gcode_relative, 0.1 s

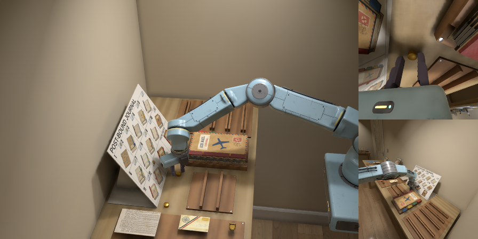R 732 4 16, 0 1 -100, -82 -58 -1, 30. Base. Camera 455 1249 1240, 17 -78 -61, -98 -17 -5

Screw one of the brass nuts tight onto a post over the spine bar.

G91 G1 X-0.1 Y0.0 Z-2.0
